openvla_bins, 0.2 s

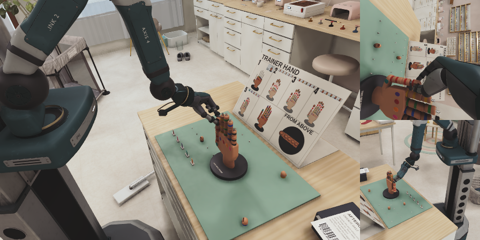R 127 -2 840, 66 74 16, 46 -57 68, 4, tips 13 34 124, 15 61 125, 6 45 63. Base. Camera 685, -12 -80 -58

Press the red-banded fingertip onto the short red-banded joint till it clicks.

128 132 131 128 128 128 0 128 128 128 128 128 128 128 128 128 128 128 128
